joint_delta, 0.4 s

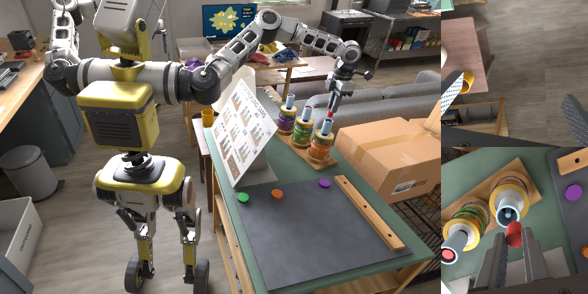R joints 120 31 99 73 57 75 -20, 241 -675 1045, 0 0 -100, -98 -21 0, 17. L joints 121 21 -104 79 -62 93 -125, 478 86 1155, 0 0 -100, 0 100 0, 110. Torso joints 443. Base. Camera -659 -343 1530, 78 8 -62, 11 -99 1

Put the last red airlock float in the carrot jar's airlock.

R485512515474506497516483 B500500500
